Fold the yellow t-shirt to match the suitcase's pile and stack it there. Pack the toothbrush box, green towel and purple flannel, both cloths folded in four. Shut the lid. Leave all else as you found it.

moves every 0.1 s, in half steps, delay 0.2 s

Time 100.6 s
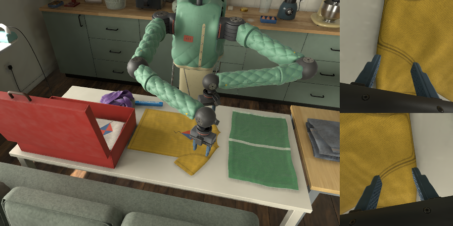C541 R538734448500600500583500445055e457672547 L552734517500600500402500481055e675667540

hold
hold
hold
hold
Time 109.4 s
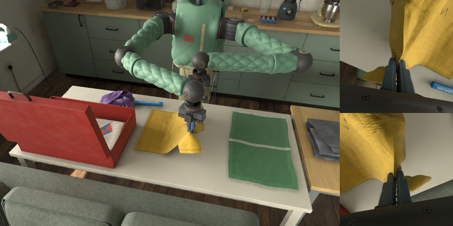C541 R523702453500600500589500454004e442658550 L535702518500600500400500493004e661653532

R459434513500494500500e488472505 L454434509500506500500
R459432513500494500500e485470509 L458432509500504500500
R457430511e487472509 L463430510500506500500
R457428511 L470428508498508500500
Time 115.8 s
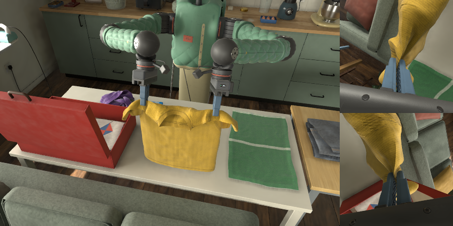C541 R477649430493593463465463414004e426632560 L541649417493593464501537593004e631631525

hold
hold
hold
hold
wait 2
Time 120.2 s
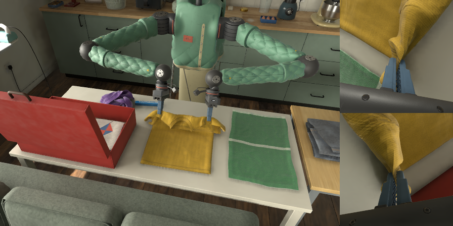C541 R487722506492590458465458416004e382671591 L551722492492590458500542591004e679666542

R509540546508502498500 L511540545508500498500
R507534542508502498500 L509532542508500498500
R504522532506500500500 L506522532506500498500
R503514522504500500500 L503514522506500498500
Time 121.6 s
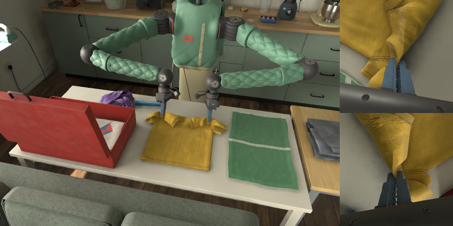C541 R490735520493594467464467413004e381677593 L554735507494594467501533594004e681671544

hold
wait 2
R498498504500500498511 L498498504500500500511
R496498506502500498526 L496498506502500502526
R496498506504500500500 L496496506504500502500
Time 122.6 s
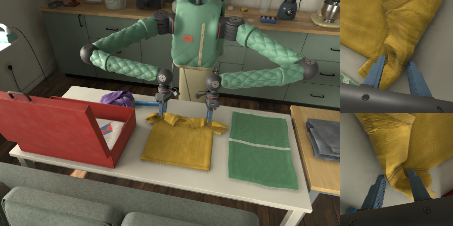C541 R490736521494595469464469412045e381677594 L554736508493595469501531595045e682671544

R500496506504500498500 L500496506504500500500
hold
R500496504
hold
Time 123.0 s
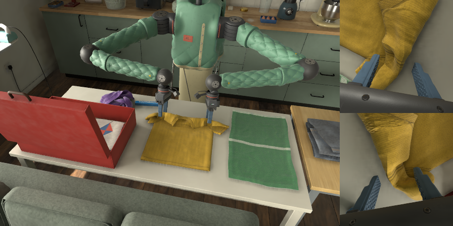C541 R490736522495596472464472411060e381677594 L554736509494596472502528596060e681671544

hold
R500498502504498500503 L500498502504500500503
R500500502506496500506 L500500502506502498507
R500502502510496499500 L500502502510504497500
R500504502514494499512 L498504504514506495506
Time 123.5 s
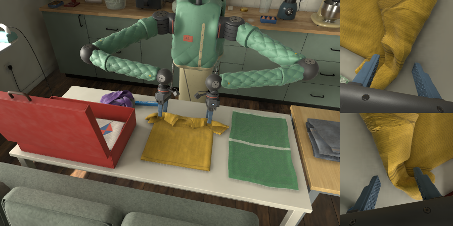C541 R490736522495596473465473410060e381677594 L554736509494596474502527596060e681671544

R500506502516492499500 L498506504516508495500
R502506504518492497506 L498506506518510495506
R502504506520490497500e513500485 L500504506518510495500
R504502508518490497505 L498502508518508495505e477496485
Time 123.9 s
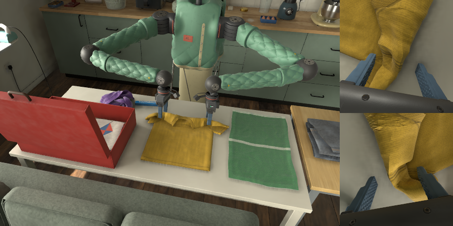C541 R490737522496598482469482407072e382677592 L554737509496598483507518598072e679671543

R509500511514492499500 L497500514516508495500
R511500519512492499503 L495500522512508495503
R514500525508492500500 L496498528506506498500
R514500527504496500503 L496498532504504500503
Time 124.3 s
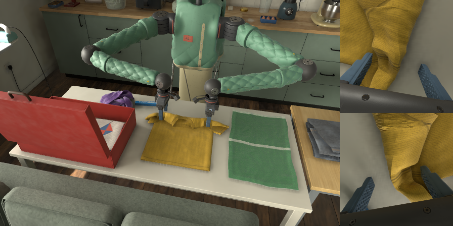C541 R491738523499600495475495403083e384676590 L554738511499600496514504599083e677670541

R516498529502496500500 L496498534502504500500
R518498529502496500500 L496498532502504500500
R518498527 L494498530502504500500
R516498527 L494498532
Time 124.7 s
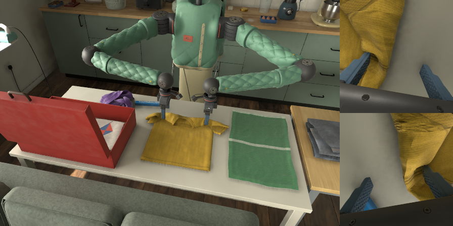C541 R494739528499600499479499402089e385677589 L553739517500600499518501598089e676671541

R516496527 L494498532
R516496527502500498500 L494496530
R518496527 L494496532
R518498525500500500500e507500492 L494498532
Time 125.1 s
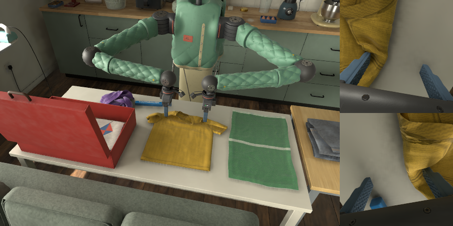C541 R498739534499600500480500402089e385678589 L552739523500600500520500598089e676672541

R518498527 L494498532
R516498527 L494496532
R514498529 L494496532
R514498529 L496498532
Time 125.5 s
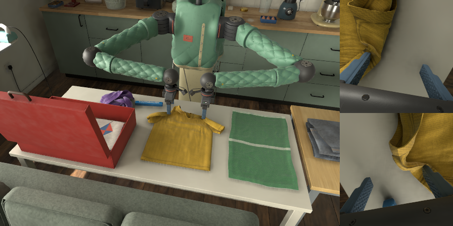C541 R502738539500600500480500402089e386678588 L551739530500600500520500598089e676672541

R514498529 L496498532e490498495
R514498529 L496498532e490500495
R514498529 L496496532
R514498529 L498498532
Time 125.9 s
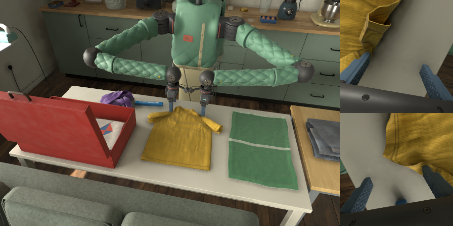C541 R505739545500600500480500402089e387679587 L550739536500600500519500598089e675673540

R512498529 L500498532
R512498529 L500498532
R512498527 L500498528
R509498523 L498496526
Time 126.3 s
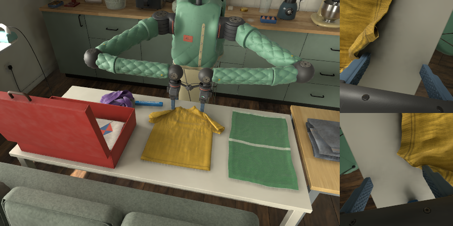C541 R508739551500600500480500402089e388680586 L549739542500600500520500598089e675673540

R507496518 L499496520
R505496514 L499498514
R502498508
hold
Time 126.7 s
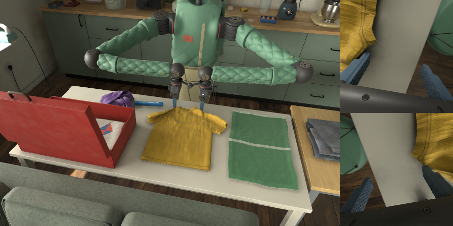C541 R510739555500600500480500402089e388681586 L549738547500600500520500598089e674674540

L500496502
hold
R500494502
R500484502500502500500 L500486502500498500500
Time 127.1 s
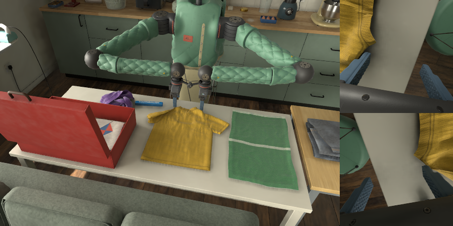C541 R510739556500600500480500402089e389681586 L549739548500600500520500598089e674674540

R498470502500504500494 L500472502500496498493
R498454500500508500500e500474496 L500454500500492498500
R496442496500512500484 L500440496500488500493
R491446489498520500500 L499440486500482500500
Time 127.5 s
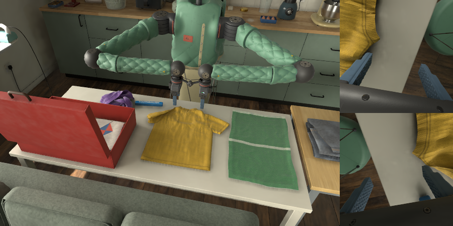C541 R510735556500600501478500402089e388680586 L549735548500600500517499598082e674673540

R485458477500528500491 L499446476498476500495
R475472459500534500500 L496458462498474500500e496478496
R468480444500536500491 L495466448500474500496e496480496
R462486436500534500500 L492472436500474500500
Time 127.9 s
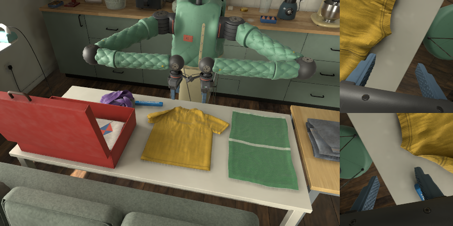C541 R508725552500600500462500408064e387674586 L549723544500600500503500600072e674667539

R460486430500534500491 L490474431500474500495
R460490428498534500500 L487480425500474500500
R462490430498534500493 L487484421500474500495
R466494438500532500500 L485490421498472500500e471494484
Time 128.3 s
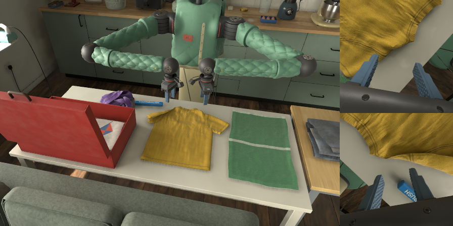C541 R500722537500600501439501421046e385672588 L548718530500600500484500599063e673663539

R471500448500530500500e500500498 L483492421498472500496
R473508456498526500500 L479494421498474500500
R475510457498522500495 L475492417498474500495
R480528465500518500500 L469500420500474500500
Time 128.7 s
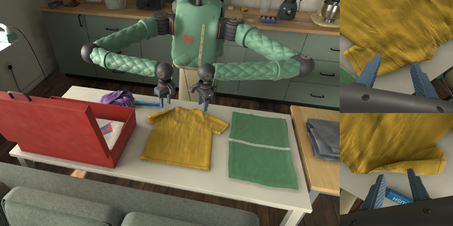C541 R493722524500600501423501436039e385672588 L544717512500600501464500593054e669662536

R482530471498516500500 L465498420500474500496
R487534479498514500500 L463498422498474500500
R491534487500514500500 L463498426498476500497
R498534494 L462498436498478500500
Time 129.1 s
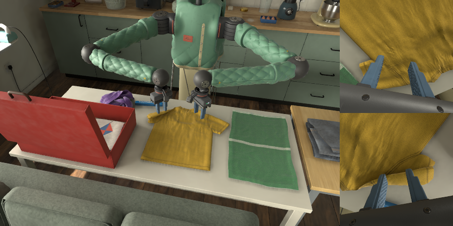C541 R489728517500600500415500447034e385673589 L538716494500600501447499585045e660662531

R500532498498504500497 L463498448498482500500
R500526500498500500497 L470498464498486500500e451504483
R500518502 L476498475498490500500e459500486
R502508504 L487496489
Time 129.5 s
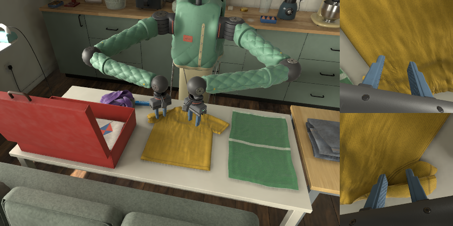C541 R488736515500600500412500452031e385678589 L530717481500600501435500576042e649662527

R502502502
L502496502500500500500
hold
hold
hold
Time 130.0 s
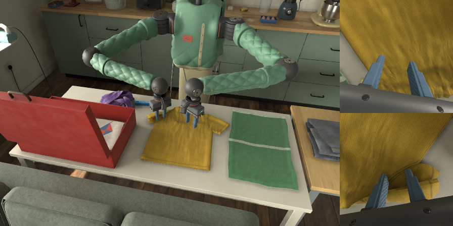C541 R488738515500600500412500452031e385679589 L527717479500600500432500574042e645661526

R500496506 L496498496500498500497
R497496510 L487500491500494500500
R495498512 L479500483500490500500
R493498516 L470500476500488500500
R491498521 L464502470498486500500
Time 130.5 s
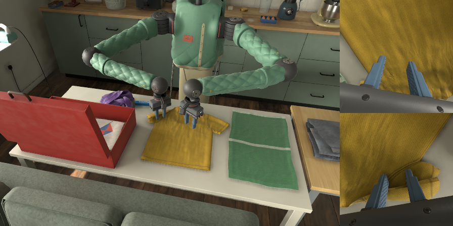C541 R487738516500600500412500452031e385679590 L526717477501600500430500572039e643662525

R487498523 L458504469498484500496
R487498523 L456504469498484502500
R489498523500502502500 L456504469500484502500
R491498523e491498509 L458504469500484500500e431506490
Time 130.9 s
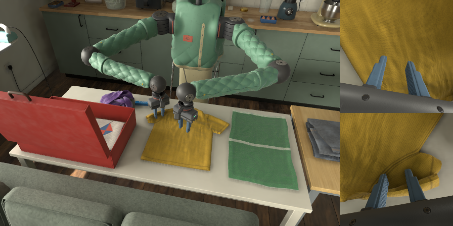C541 R485738520500600500412500452031e382679592 L517718470501600500423500564035e634663523

R491496523 L456504469498484500497
R491496523 L456504471498482500500
R489496523 L454506473498482502500
R489498523 L454506475498484502500
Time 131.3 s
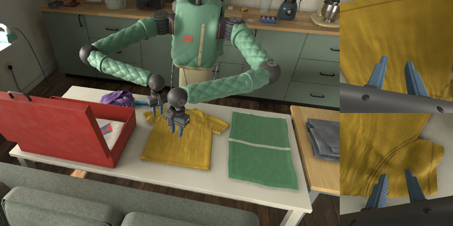C541 R482738524500600500412499452031e379678596 L508720463500600500416500554032e623663521

R491496523 L452506475500486500500
R491496523 L452506477500488500500
R489496523 L450506477498486500500
R491498523 L453506479498486500500e418508501
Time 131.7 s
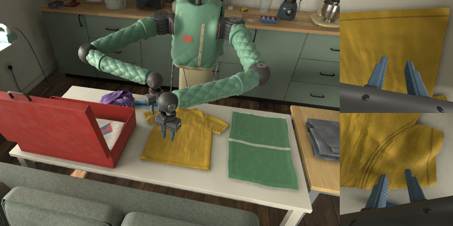C541 R480738529500600500412499452031e377678599 L497722457500600501410500544032e611664519

R493496520 L451506481500488500500e416506505
R491496521 L451508481498488502500
R491498521 L451514481498486502500
R491494521 L455516483500484500500
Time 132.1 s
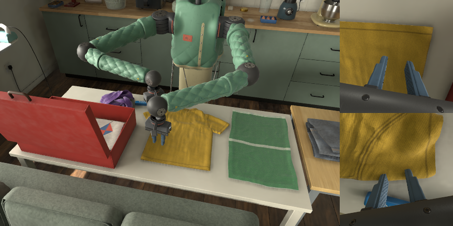C541 R477738533499600500412499452031e374677603 L487724452500600500406500535032e597664519

R493490518502502500500 L457520485500484500500
R495480516502504500500 L463524486498486500500
R497472512500504500500 L473524490498490500500
R498472508500504500500 L484520495498494500500
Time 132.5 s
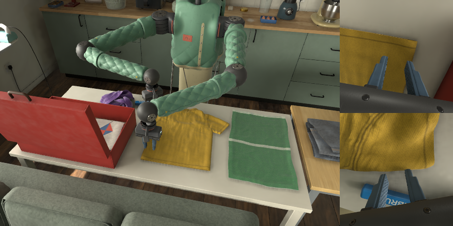C541 R475737537500600501412500453031e372677607 L476728448500600500403500524032e583667521

R500480506 L490514497500496500500
R502488504 L496506498
hold
hold
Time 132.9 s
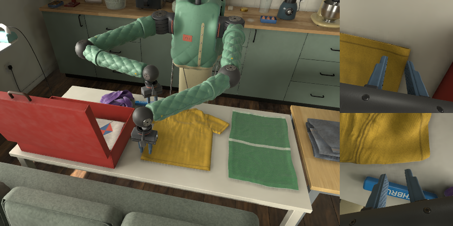C541 R475733538500600501411500455031e371675608 L473733447500600500402500520032e576670523

hold
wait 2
R504498502 L504496504
L506496504
hold
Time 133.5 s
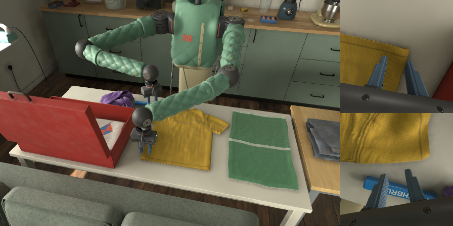C541 R475733538500600501411500455031e370675608 L472733447500600500402500520032e575670523

hold
hold
R500496498498506500500
R500496494498512500500
R497496490500518500500
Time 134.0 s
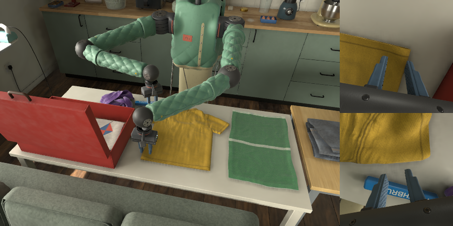C541 R475733538500600501411500455031e371675608 L473733447500600500402500520032e576670523

R495496486500524500500 L502496504498498502500
R493496482500528500500 L500498504
R493496480500532500500
R493498478500534500500 L500500502
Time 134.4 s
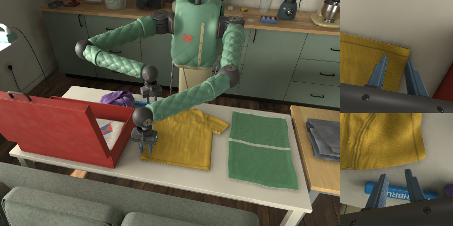C541 R474733536500600500406500467031e371676608 L473733447500600500402500520032e576670522

R493498476498536500500e503502492 L502500502
R493498476498536502500 L502502504e472508506
R493498476500534502500 L502502504e472504506
R495504478500530500500 L502502502
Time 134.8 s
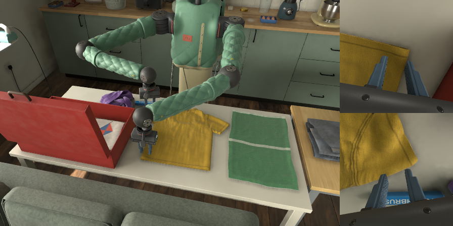C541 R472733531500600500400500491031e371676607 L473734447500600499402500519032e576671522

R495512480498526500500 L502506502
R495512484498520500500 L500504502
R499510490500514500500 L500502502
hold
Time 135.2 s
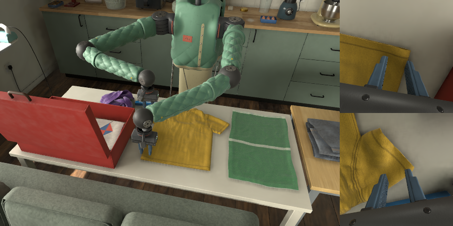C541 R470734526500600500401500514031e372677605 L473735447500600500402500519032e576670522

R502498500 L504498502
hold
hold
R502498502 L502498504
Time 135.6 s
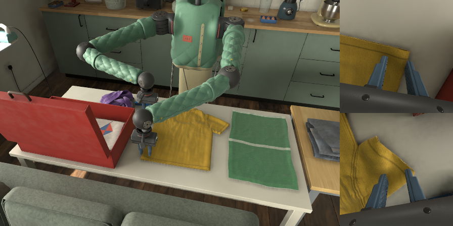C541 R469736525500600500402500520031e373678605 L472736447500600499402500519032e576671522

R502506502 L502506502
R502516502 L502514502
R502518500 L502518502
R502514500 L502516502
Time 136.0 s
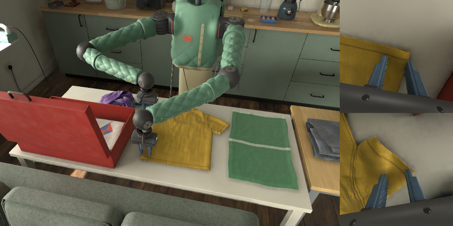C541 R469737525500600500402500520031e373678605 L472737447500600499402500519032e576671523

R502508502 L504510502
R502504502 L504504502
R502502502 L502502502
R502504502 L502502504
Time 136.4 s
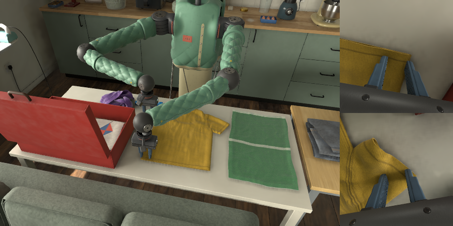C541 R469741525500600500402500520031e373680605 L473741447500600500402500519032e575674523

R502504502 L502504502
L502504502
hold
hold
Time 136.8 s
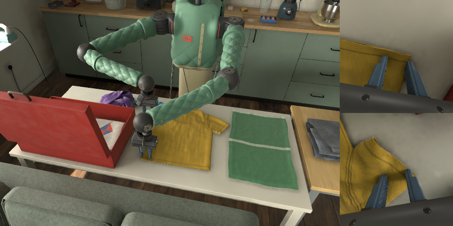C541 R469741525500600499402500520031e373680605 L472741447500600499402500519032e575674523

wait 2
L502502502
R502502502500500500494 L502502502500500502493
R504502502 L504502502
R508502502500500500490 L508502502500500500490
R510502501 L508502502500500500496
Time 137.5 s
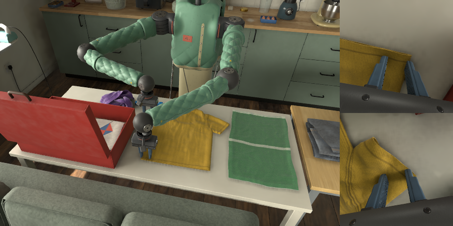C541 R469741525500600499402500520031e373680605 L472741447500600499402500519029e575674523

R508502502500500500494 L508502502500500502497
R508502502 L510502501
R508502502500500500495 L512502499500500500490
R510502499 L510502501
